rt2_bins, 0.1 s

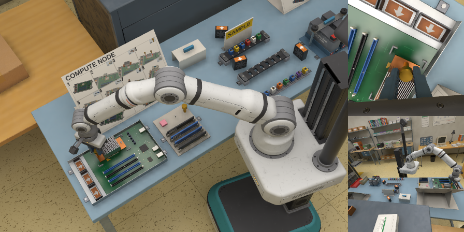R 694 -228 72, 0 0 -100, 71 -70 0, 23. Base. Camera 578 657 1558, -13 -52 -84, -94 33 -6

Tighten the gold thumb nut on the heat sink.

0 128 128 128 128 128 85 216 128 128 128
